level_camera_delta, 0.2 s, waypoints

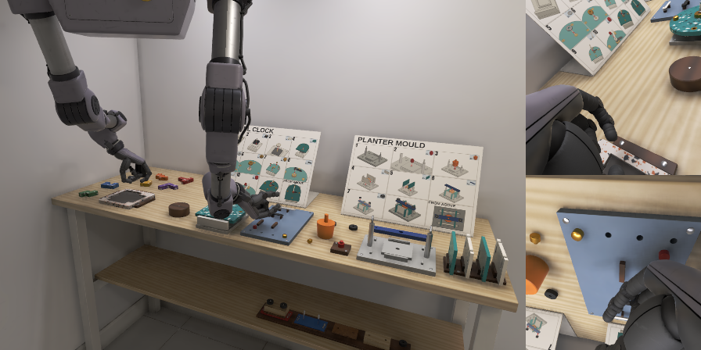R 48 411 1104, 84 -11 53, -1 97 22, 13, tips 15 27 125, 22 66 126, 5 44 74, -11 40 66, -27 37 59. L -461 435 1319, 6 98 -18, -87 -4 -50, 14, tips 15 -26 108, 23 -66 109, 5 -44 74, -11 -40 66, -27 -38 59. Base. Camera 511, 1 28 96, 100 -2 0

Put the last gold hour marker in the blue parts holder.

R508502492485498491499t500500500i500500500m500500499r500500500l500500499 L500500500500500500501t500500500i500500500m500500500r500499499l500500500 B500500500
